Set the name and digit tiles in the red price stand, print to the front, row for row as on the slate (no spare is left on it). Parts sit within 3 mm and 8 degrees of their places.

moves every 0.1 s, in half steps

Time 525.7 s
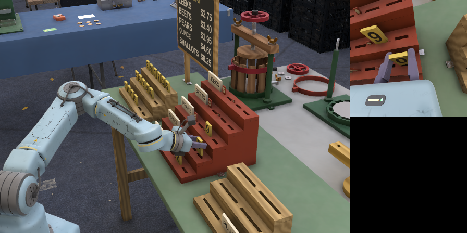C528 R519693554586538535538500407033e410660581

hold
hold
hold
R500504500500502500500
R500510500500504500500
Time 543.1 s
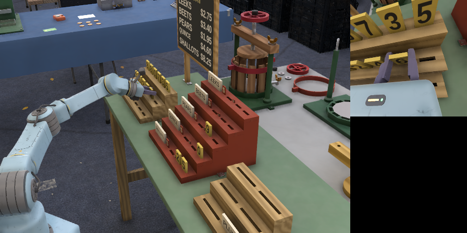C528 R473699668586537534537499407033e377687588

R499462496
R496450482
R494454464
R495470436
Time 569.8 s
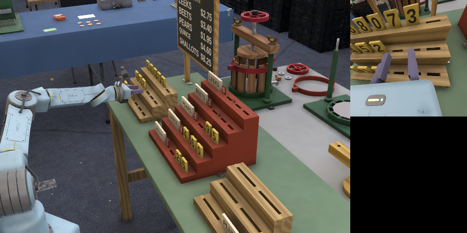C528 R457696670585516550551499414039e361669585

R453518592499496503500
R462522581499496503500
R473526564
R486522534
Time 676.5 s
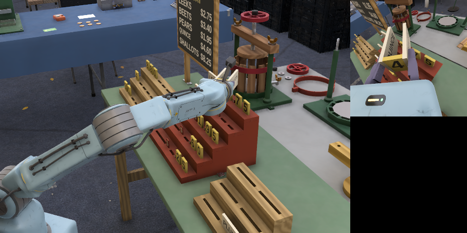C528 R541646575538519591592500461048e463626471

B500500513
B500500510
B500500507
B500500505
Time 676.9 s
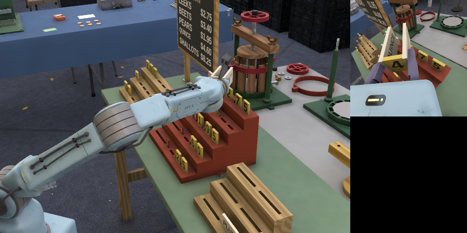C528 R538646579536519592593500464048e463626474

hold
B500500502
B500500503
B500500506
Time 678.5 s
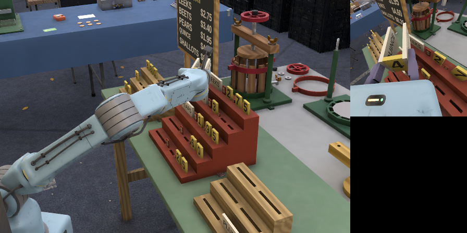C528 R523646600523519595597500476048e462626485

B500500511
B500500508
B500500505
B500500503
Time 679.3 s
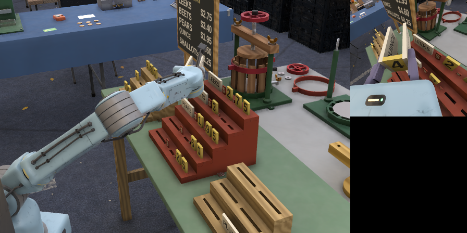C528 R517646606519519596598500481048e462626489

hold
hold
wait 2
Re492488507
Re486480513
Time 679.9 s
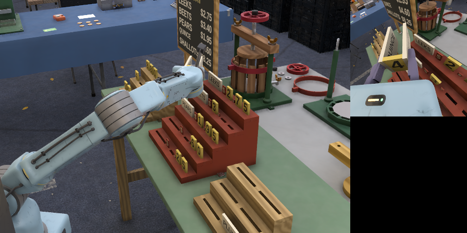C528 R517646606519519596598500481048e461625490

Re484480516
Re484482516
Re484480516
Re483480518
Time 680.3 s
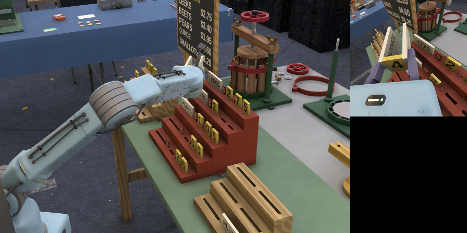C528 R517646606519519596598500481048e458621493

Re482480521
Re482480521
Re481480524
Re479482524
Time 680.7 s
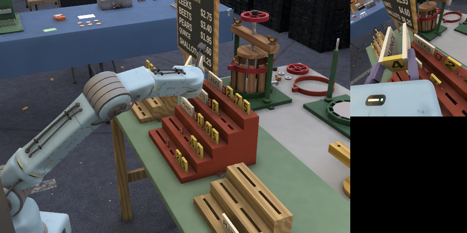C528 R517646606519519596598500481048e453616498

Re479484524
Re479484526
Re480484528
Re480486528
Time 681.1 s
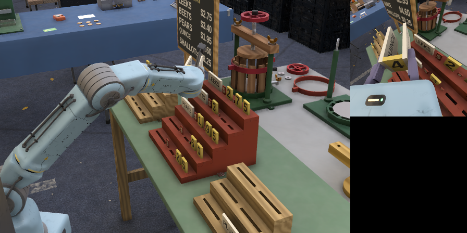C528 R517646606519519596598500481048e449613504

R500498500e480488528
Re480490528
Re480490528
Re483490529
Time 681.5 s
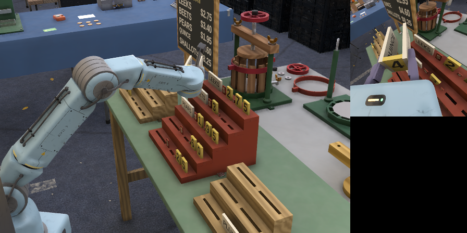C528 R517646606519519596598500481048e445610510

Re483492529
Re483496529
Re481496530
R500498500e483496529
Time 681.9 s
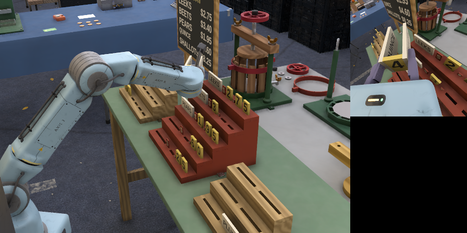C528 R517646606519519596598500481048e441609516

Re483498529
Re483500531
Re483502531
Re485502530
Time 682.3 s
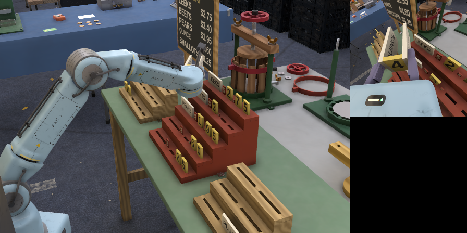C528 R517646606519519596598500481048e437609523

R500500500e485504530
Re485504530
Re485506530
Re486508532
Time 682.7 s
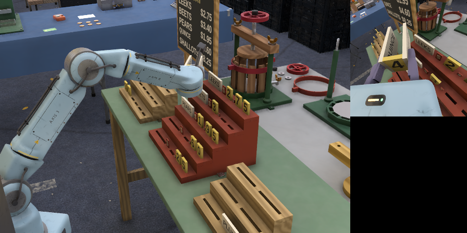C528 R517646606519519596598500481048e434610530

Re488510532
Re488510532
Re488512532
R496498512
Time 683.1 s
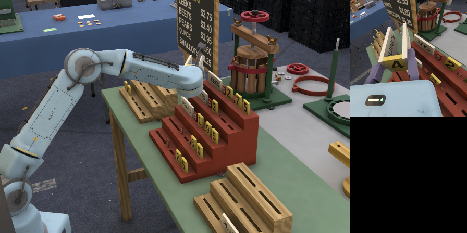C528 R517646606519519596598500481048e431612537

R489500529502502499500e485506524
R475506549502504499500e475504532
R458518567502506499500
R444526576502508499500
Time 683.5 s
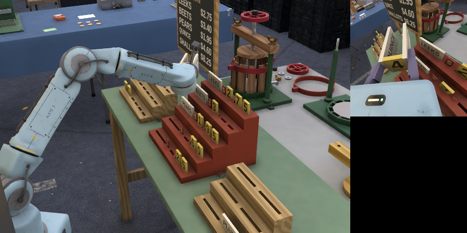C528 R511647616521518596598500478048e426613543

R437532576502510499500
R437532575504510499500
R438532572504508499500
R435534575502508499500
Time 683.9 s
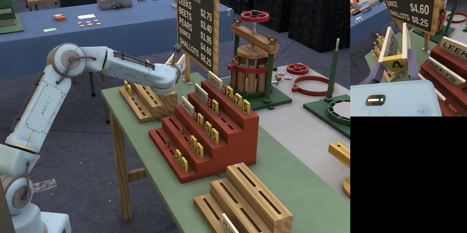C528 R499653630528516595596499472048e415614552

R436534577502510499500
R435532575504510499500
R437530575504508499500
R437530575502508499500
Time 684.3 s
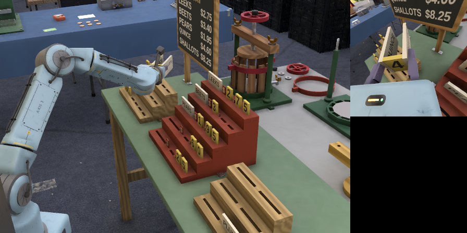C528 R483661649535514593594499465048e404619562

R437530575502508499500
R435528575504508499500
R436530577504510499500
R436528577504510499500
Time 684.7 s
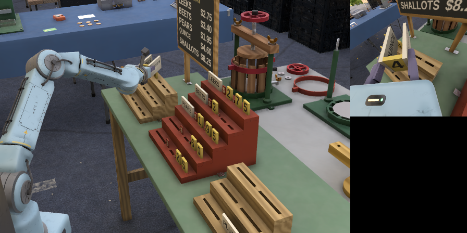C528 R469668665541512590591499459048e392628571

R433528576504508499500
R437528575504508499500
R440528578504508499500
R441530582504508499500
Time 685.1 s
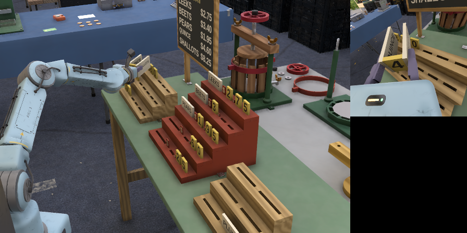C528 R457673680546510588588500453048e380642581

R446528582504508499500
R454530575502506499500
R468530560502504499500
R483526537
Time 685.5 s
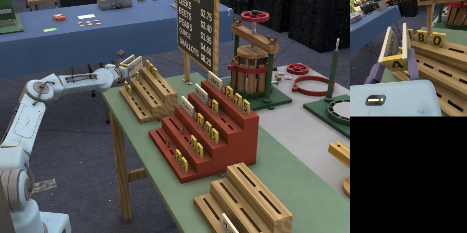C528 R446681698551508585586500448048e375662587

R494518515
R501508502
hold
hold
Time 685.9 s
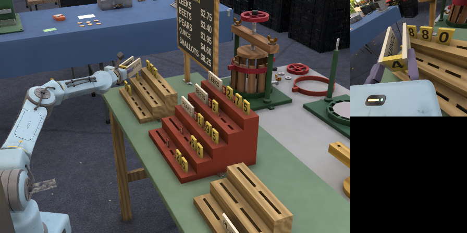C528 R445684700552507585586500448048e376667588

hold
hold
hold
hold
hold
R500500500
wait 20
R500504500
R500508500
R499512503
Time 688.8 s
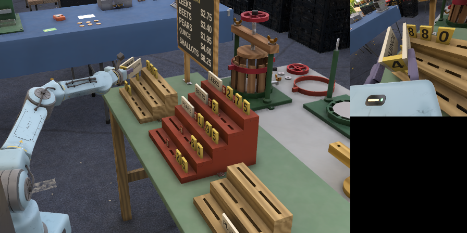C528 R445684700552507585586500448048e376668588

R499512503
R500510500
R500508500
R500510500
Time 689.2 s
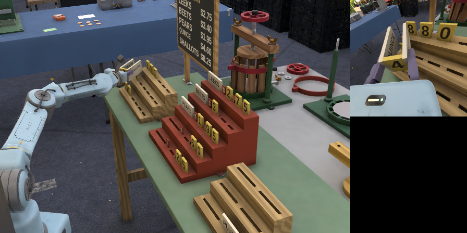C528 R445687700552507585586500448048e376670589

R500512500
R500512500
R500512500
R500512500
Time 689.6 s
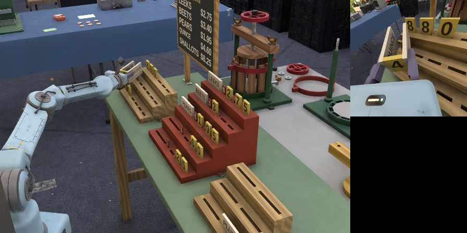C528 R445690700552507585586500448048e375672589

R500510500
R498512501
hold
R500504500
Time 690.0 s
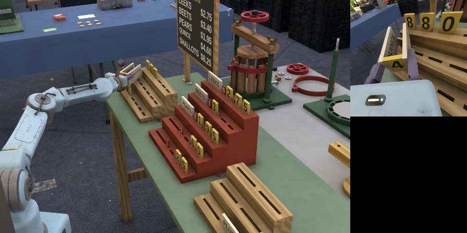C528 R445692700552507585586500448048e375674589

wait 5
R498498501
hold
hold
hold
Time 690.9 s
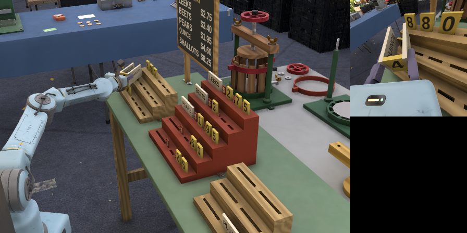C528 R445692701552507585586500448048e375674589

R496500499500510500500
R490500501500518500500
R485500505500520500500
R485498505500522500500
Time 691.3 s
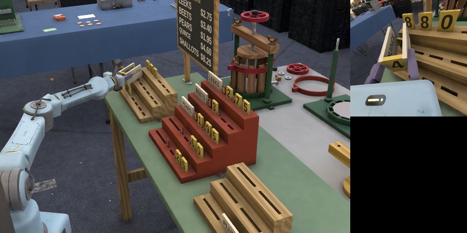C528 R443692701559508581581500441048e373683589

R483500506500522500500
R484502508499520498500
R487502506499518498500
R492500503502510499500
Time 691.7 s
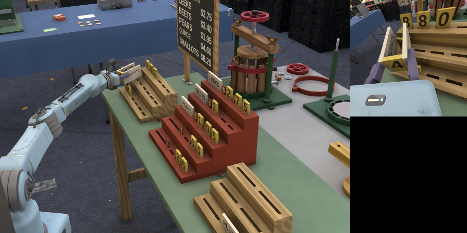C528 R440692702572507569569499428048e378690589

hold
hold
hold
R498498501500500500500
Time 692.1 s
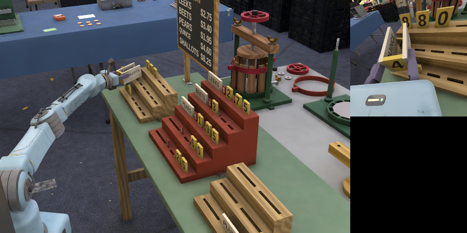C528 R440692702573507568568500427048e379690589

hold
R500494500
R500488500
R500482500
